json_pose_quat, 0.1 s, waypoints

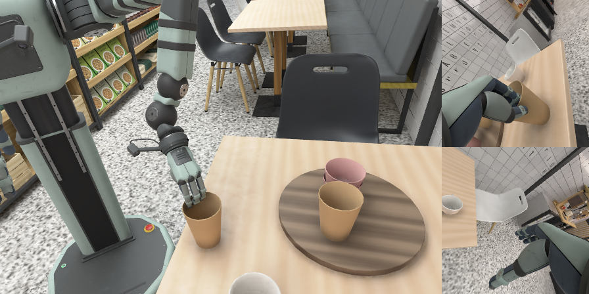R 561 28 1108, 0 0 -100, 100 0 0, 81, tips 13 -10 103, 18 89 104, 3 90 105, -11 90 102. L 476 263 848, 24 1 -97, -97 0 -24, 0, tips 13 -28 105, 18 -43 105, 3 -40 105, -11 -40 102. Camera 946 146 1313, -75 33 -57, 46 88 -10
{"right": {"position": [0.561, 0.028, 1.108], "rotation": [0.000, -0.707, -0.707, 0.001], "gripper": 0.081, "thumb": [0.013, -0.010, 0.103], "index": [0.018, 0.089, 0.104], "middle": [0.003, 0.090, 0.105], "ring": [-0.011, 0.090, 0.102]}, "left": {"position": [0.476, 0.263, 0.848], "rotation": [0.088, -0.703, 0.701, -0.083], "gripper": 0.000, "thumb": [0.013, -0.028, 0.105], "index": [0.018, -0.043, 0.105], "middle": [0.003, -0.040, 0.105], "ring": [-0.011, -0.040, 0.102]}}

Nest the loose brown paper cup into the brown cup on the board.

{"right": {"position": [0.562, 0.028, 1.108]}, "left": {"position": [0.479, 0.268, 0.881], "rotation": [0.084, -0.705, 0.699, -0.082], "thumb": [0.013, -0.033, 0.104], "index": [0.017, -0.040, 0.105], "middle": [0.003, -0.041, 0.105], "ring": [-0.011, -0.039, 0.102]}}
